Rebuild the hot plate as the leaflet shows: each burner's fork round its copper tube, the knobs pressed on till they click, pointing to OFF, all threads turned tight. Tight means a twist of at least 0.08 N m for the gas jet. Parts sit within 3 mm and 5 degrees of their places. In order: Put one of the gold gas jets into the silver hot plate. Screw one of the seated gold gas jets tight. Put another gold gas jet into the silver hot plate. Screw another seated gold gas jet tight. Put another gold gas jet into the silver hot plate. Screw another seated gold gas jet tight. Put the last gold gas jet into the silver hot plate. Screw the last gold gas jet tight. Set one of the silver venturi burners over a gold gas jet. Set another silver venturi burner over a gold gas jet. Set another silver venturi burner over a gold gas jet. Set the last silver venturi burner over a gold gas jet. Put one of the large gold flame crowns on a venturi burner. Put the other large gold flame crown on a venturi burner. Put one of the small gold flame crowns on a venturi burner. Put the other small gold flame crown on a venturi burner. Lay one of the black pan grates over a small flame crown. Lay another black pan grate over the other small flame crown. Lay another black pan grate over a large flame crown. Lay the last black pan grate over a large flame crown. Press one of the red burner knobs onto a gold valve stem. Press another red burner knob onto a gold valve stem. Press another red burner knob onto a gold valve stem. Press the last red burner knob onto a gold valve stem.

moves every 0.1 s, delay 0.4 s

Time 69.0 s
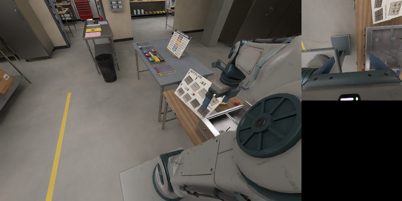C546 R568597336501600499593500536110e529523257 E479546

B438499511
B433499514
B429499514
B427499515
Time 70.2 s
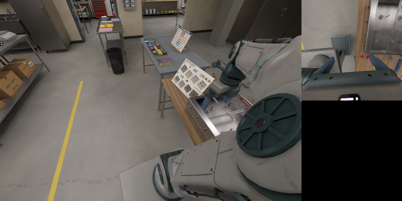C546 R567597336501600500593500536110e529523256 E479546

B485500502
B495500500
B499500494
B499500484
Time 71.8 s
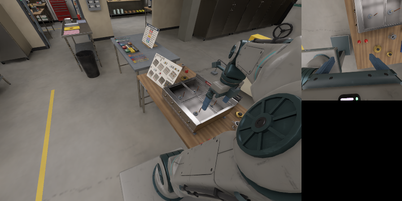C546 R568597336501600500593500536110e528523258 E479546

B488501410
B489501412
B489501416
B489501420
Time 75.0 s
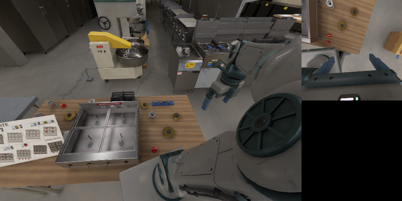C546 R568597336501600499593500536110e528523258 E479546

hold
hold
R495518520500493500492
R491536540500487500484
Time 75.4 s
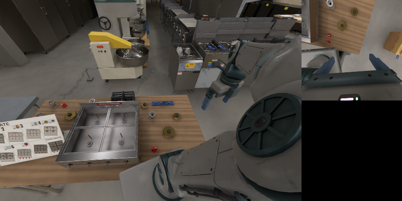C546 R568597336501600500593500536110e528523259 E479546

R487547553499483500500
R487547553500483500491
R488546550501483500500
R488546551501483500492
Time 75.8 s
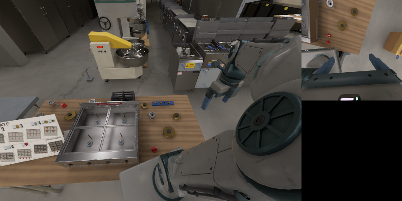C546 R566601341500600500591500541093e527521269 E479546

R488547552501483500500
R488547552501483500492
R488546551501483500500
R488547552501483500492
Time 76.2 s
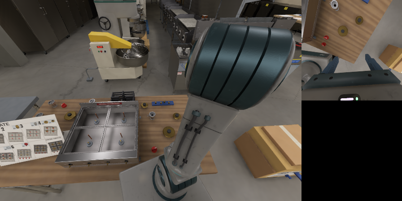C546 R562619361500600499579500561076e517523299 E479546

R488547552501483500500
R488547551501483501491
R487546551501483501500
R488546551501483500492
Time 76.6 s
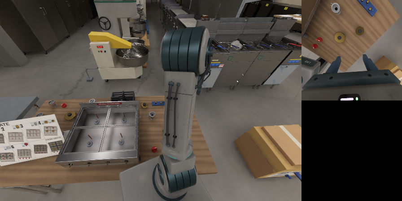C546 R557638381501600499562501578060e514533325 E479546

R488546552501483500500
R488547551501483500492
R488547551501483501500e504551538
R488546551501483501492
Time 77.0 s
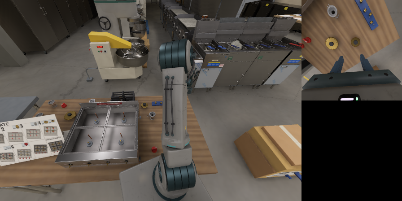C546 R553657402500600499542501591043e515548344 E479546

R487546552501483500500
R488546550501484500495
R490546542502486500500
R493542532502490500500
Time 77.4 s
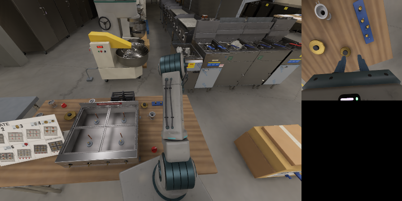C546 R548675422500600499520501598027e517568360 E479546

R496527518501494500500
hold
hold
R500499500
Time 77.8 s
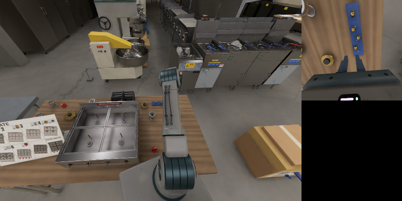C546 R544694440500600499499501600023e520592369 E479546

hold
R499506499
R498515494501500501500
R498522493
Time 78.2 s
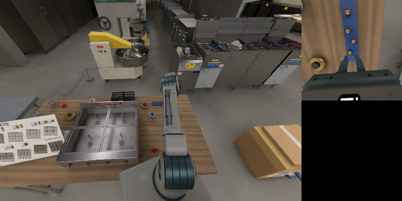C546 R543698443500600500495501600023e521595370 E479546

R499523496
R499520499
R499514500
R500507500
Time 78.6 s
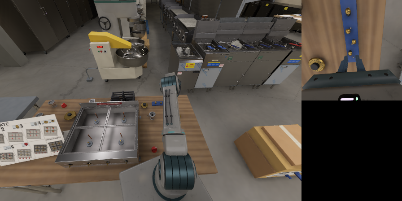C546 R543702442500600500495500600023e521597370 E479546

hold
hold
R500500500500500500477
hold
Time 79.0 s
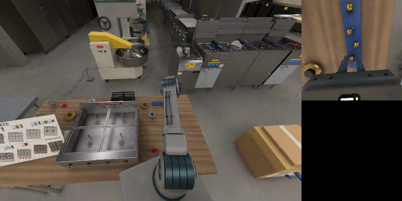C546 R542709441499600500495500600023e521601371 E479546

hold
hold
hold
hold
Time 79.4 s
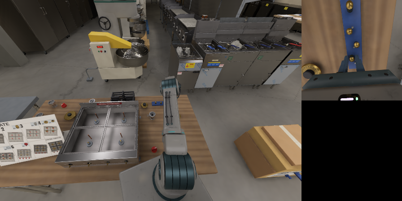C546 R543709441499600500495500600015e521601371 E479546

R500481500500499500500
R500461500500498500500e494472495
R500443500500496500500
R498440498500494500500
R491440494500490500500
R480444488499485500500
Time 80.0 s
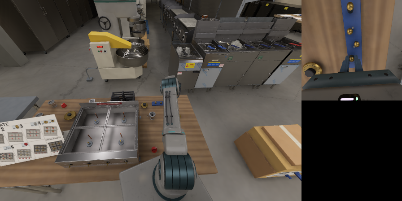C546 R543702441499600501494499600014e521596370 E479546

R465456480499480499500
R454468474500476499500
R448479469500474500500e474461476
R447484468499473500500e475467476
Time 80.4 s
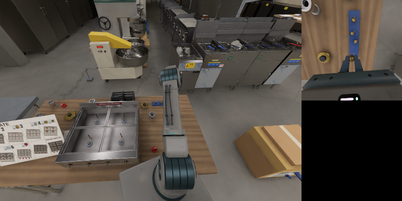C546 R539679439499600501481499598014e517578365 E479546

R446490467499474500500e476473478
R445493467500474500500
R444496467500474500500
R445497467500474500500
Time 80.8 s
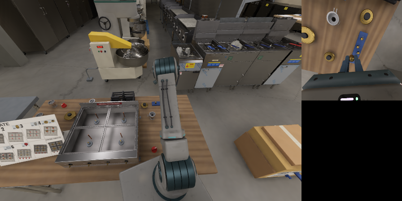C546 R519669428500600500448500586014e508561355 E479546

R445499467499474500500
R445500467499474500500
R444501467499474500500e479491484
R444501467500474500500e478492484
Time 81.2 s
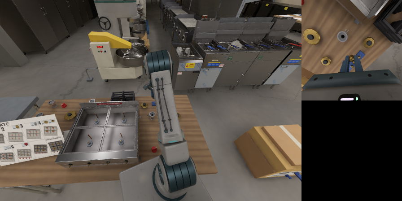C546 R497667415500600500421500562014e500552346 E479546

R445502467500474500500e479494485
R445503467500474501500e480497487
R446505467499474501500
R446508468500474500500
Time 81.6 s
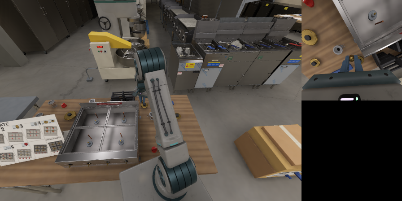C546 R475667402500600499404500529014e492548340 E479546

R450516470500475500500
R456526474500478500500
R473537484500485501500e485522514
R490542494500492501500e491525520
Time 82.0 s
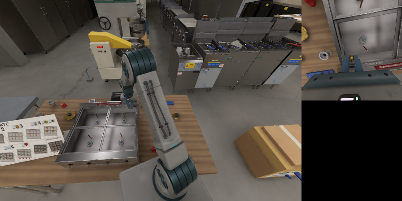C546 R453669390500600499400500493014e483548335 E479546

R500530500e497518515
Re499508507
R500500500
hold
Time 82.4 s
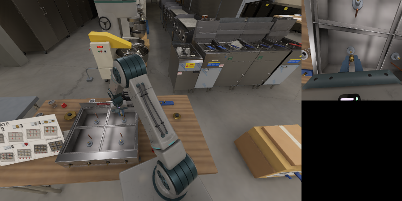C546 R440682382500600499405500470014e477556339 E479546

hold
R502505503
R503510504
R502512504
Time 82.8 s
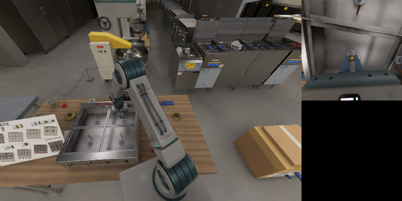C546 R440685382500600499405499470014e476558341 E479546

R501510502
R500507500
R501507500501502499500
R500504500500516499500
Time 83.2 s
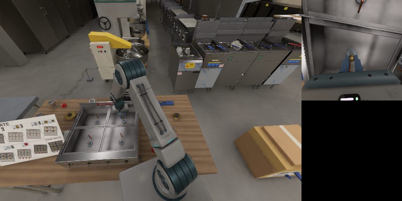C546 R441689384500600499405499470014e476560343 E479546

R501502500500529499500
R501499500500525500500
R501496500
R500495500
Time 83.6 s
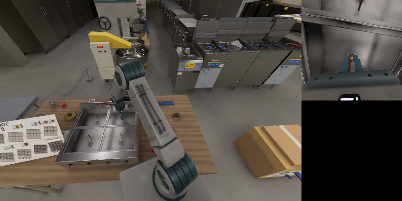C546 R441691384500600500403500477014e475561343 E479546

hold
hold
R500498500
R500501500500504500500
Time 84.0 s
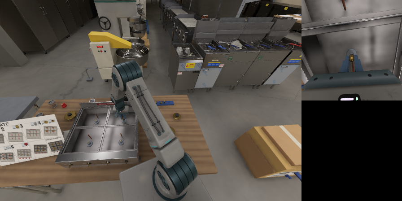C546 R441690384500600500400500499014e473561341 E479546

R500502500500524500500e490502494
R500502500500546500500
R500502500500558500500
R500502500499561500500
R500502500499561499500e478504485
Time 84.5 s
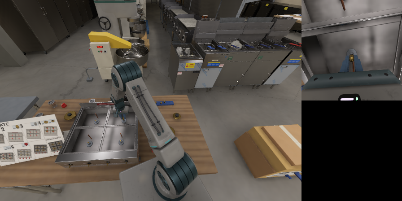C546 R441691384500600500401500510014e472561341 E479546

R499502500499562499500
R499502500500562499500
R498502500500562499500e478507484
R498502500500561500500
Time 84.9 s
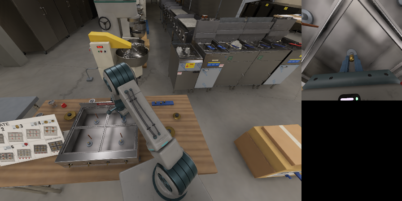C546 R441690384500600499439500580014e465562336 E479546

R498502501499561500500
R498502501499561500500e479512485
R498502501499562500500
R498502501500562499500
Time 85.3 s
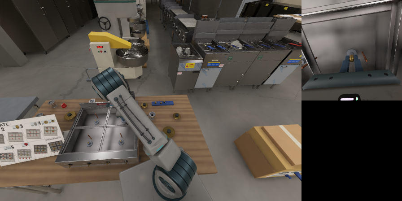C546 R441691384500600500520500598014e457564330 E479546

R498502501500562499500
R499502502500561500500e482514486
R499503502500562500500
R500503502500562500500
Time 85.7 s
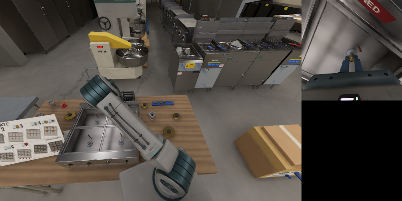C546 R442690384500600499581500559014e451566325 E479546

R500503502500562500500
R500503502500561500500e485517488
R500503502499561499500
R500503501499562499500
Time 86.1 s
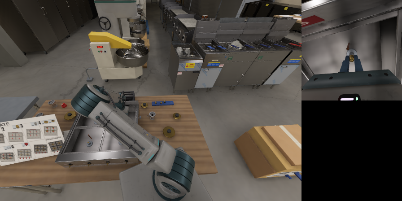C546 R441690384500600499595500468014e443572319 E479546

R500503501500562499500e487517489
R500503501500562499500
R501503501499562499500
R501503501499562499500e490517492
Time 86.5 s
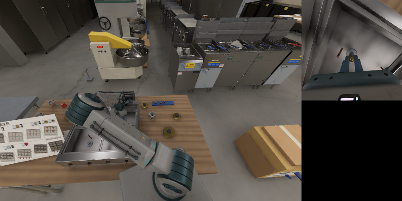C546 R441690384500600499539499408014e438578314 E479546

R501503501499561499500
R501503500499561499500e491517492
R501503500499562499500
R501503500499562499500
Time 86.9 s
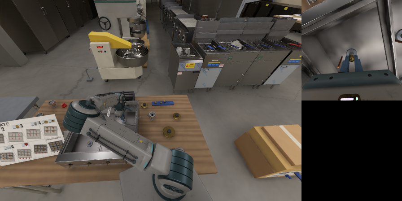C546 R441690384500600499457499410014e434584311 E479546

R500503500499558499500e494513494
R500502500500538500500
R500502500500516500500
hold
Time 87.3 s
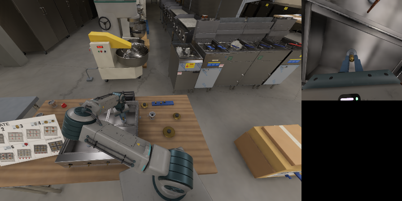C546 R441690384500600500404500472014e431589308 E479546

R499502499
hold
R499502499500500500510
hold
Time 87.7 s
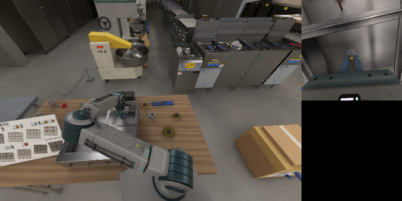C546 R441690384500600500400500506014e430591307 E479546

hold
R501501500
R502500501500488500500
R501500501500465500500e503495504
R500500500500446501500
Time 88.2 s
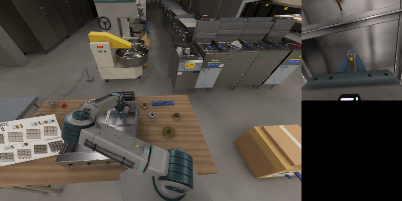C546 R441691384500600500400500506024e430591306 E479546

R500500500500439501500e506488506
R501500500501438501500
R500500500501437500500e506488506
R500500500501438500500
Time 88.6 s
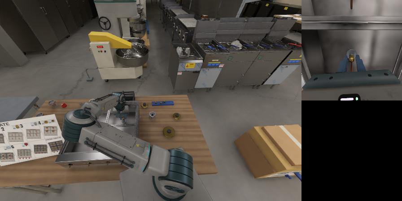C546 R441691384500600500406500465024e431589308 E479546

R500499500501438500500e507488506
R501500500500438501500
R500499499500438501500
R500499501500438501500e511486510
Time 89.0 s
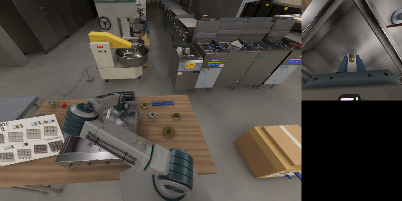C546 R441691384500600500465500406024e434584311 E479546

R500499500501438500500
R500500500501438500500
R500500500501438501500
R501500501500438501500e514487513
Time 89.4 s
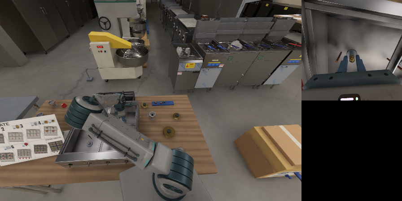C546 R441691384500600499549500413024e438578314 E479546

R501499500500438500500
R500500499501438500500
R500499500501438501500
R501499500500438500500e517489514
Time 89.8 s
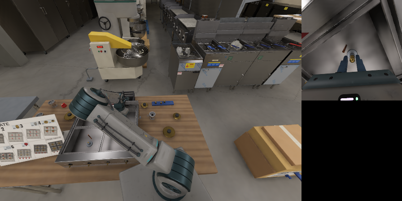C546 R441691384500600500598500480024e443572319 E479546

R500499500500438500500
R500500500500438500500
R501500500500438501500e517492514
R501500500501438501500
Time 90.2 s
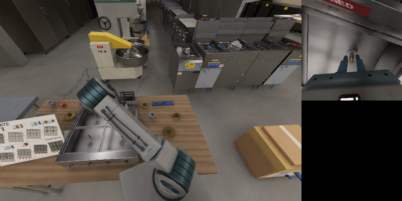C546 R441691384500600500579500562024e450567325 E479546

R500500499501439501500
R500499500501439500500
R501499501500438500500
R499500500500438500500e518497514
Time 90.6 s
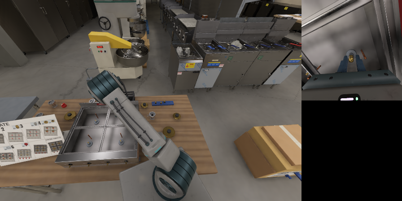C546 R441691384500600499504501600024e457564330 E479546

R500500500500438501500
R500500500500438501500
R501499501501439501500e519499513
R501500500501439501500
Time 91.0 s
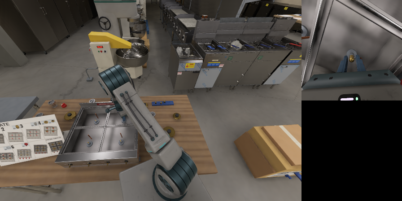C546 R441691384500600499427501568024e465562336 E479546

R501500499500438500500e529502521
R501500500500451500500e532504523
R500499502500474501500
R500500500500493500475
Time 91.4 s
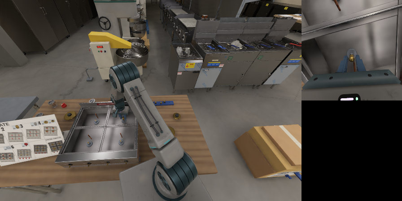C546 R441691384500600500401500489024e473561342 E479546

R499499499500500500500
hold
hold
hold
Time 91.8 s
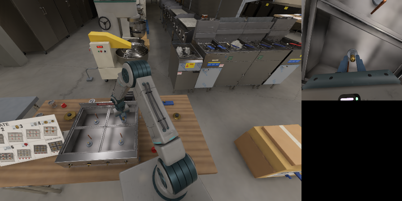C546 R441691384500600500416500446024e481562348 E479546

hold
R501500501500524500500e499500500
R501500500500548500500
R501500500500562499500
R501500500499563499500
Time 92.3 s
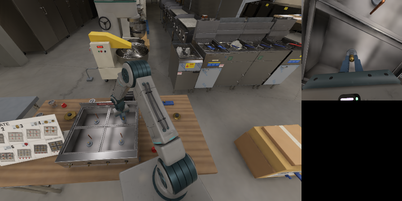C546 R441691384500600500415500447014e481562348 E479546

R500500500499562499500
R500500500500562499500
R500500500500562499500
R500500500500562499500e478501484
